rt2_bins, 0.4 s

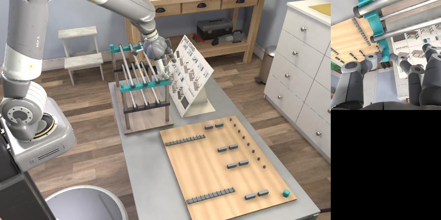R 616 -18 301, 28 -16 -95, 64 76 6, 16, tips 0 -21 176, 30 95 176, 0 18 178, -30 96 176. Base. Camera 49 -799 900, 45 62 -64, 81 -59 -1

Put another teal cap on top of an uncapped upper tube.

0 128 128 119 128 128 128 255 128 128 128 128 128 128 128 128 128 128 128 128 128 128 128
